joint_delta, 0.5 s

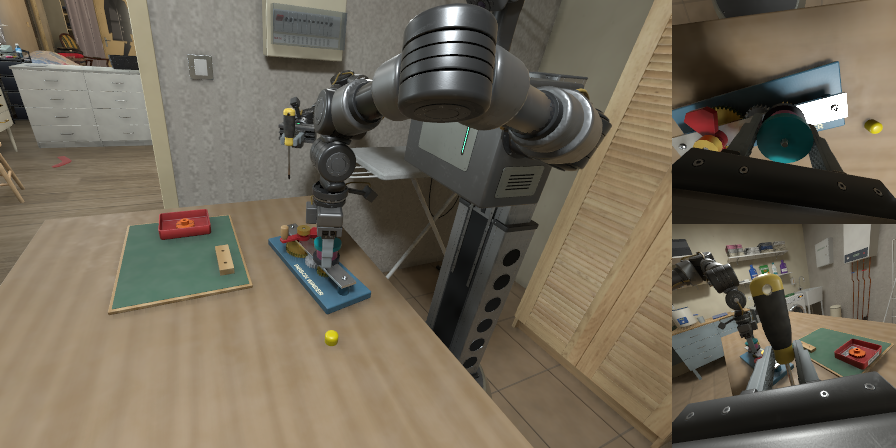R joints 83 78 -111 126 14 16 -108, 478 -232 216, 45 89 -4, 89 -45 -1, 26. L joints 107 18 -116 112 -65 9 -13, 474 139 74, -1 -1 -100, 25 97 -1, 59. Torso joints 706. Base. Camera 672 700 462, -32 -82 -47, -95 32 8

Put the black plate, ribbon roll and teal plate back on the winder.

R500500500500501500500474 L495500497499502494491490 B500500500
